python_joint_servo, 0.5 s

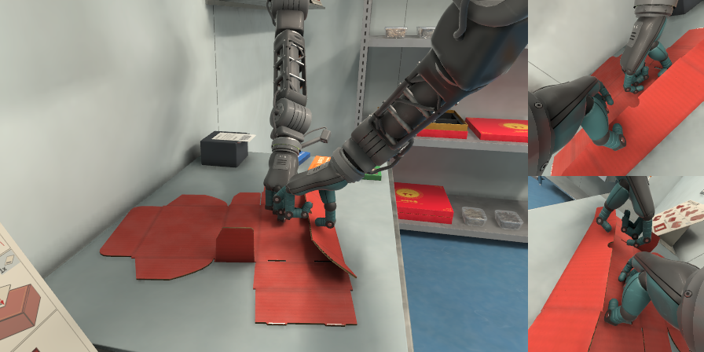R joints 5 37 -93 86 -30 -15 45, 76 -68 856, 0 1 -100, 25 97 1, 25, tips 17 19 106, 16 75 107, 6 44 74, -10 40 66. L joints -30 24 -66 85 102 49 -78, 48 42 895, 10 -2 -99, -96 25 -11, 26, tips 15 -19 106, 16 -76 107, 6 -44 75, -10 -40 66. Torso joints 708. Base. Camera 106 733 1254, 2 -94 -35, -100 -2 0
right.servo_j([0.091, 0.641, -1.630, 1.497, -0.532, -0.260, 0.792])
right.gripper.move(0.025)
right.move_thumb(0.017, 0.019, 0.106)
right.move_index(0.016, 0.075, 0.107)
right.move_middle(0.006, 0.044, 0.074)
right.move_ring(-0.010, 0.040, 0.066)
left.servo_j([-0.520, 0.414, -1.147, 1.486, 1.780, 0.863, -1.365])
left.gripper.move(0.026)
left.move_thumb(0.015, -0.019, 0.106)
left.move_index(0.016, -0.076, 0.107)
left.move_middle(0.006, -0.044, 0.075)
left.move_ring(-0.010, -0.040, 0.066)
torso.move(0.708)
base.move(0.000, 0.000, 0.000)

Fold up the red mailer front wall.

right.servo_j([0.072, 0.615, -1.610, 1.443, -0.554, -0.246, 0.798])
right.gripper.move(0.034)
right.move_thumb(0.021, 0.017, 0.108)
right.move_index(0.014, 0.087, 0.113)
left.servo_j([-0.502, 0.402, -1.149, 1.436, 1.750, 0.857, -1.318])
left.gripper.move(0.029)
left.move_thumb(0.017, -0.015, 0.107)
left.move_index(0.016, -0.077, 0.107)
left.move_ring(-0.010, -0.040, 0.065)
torso.move(0.706)
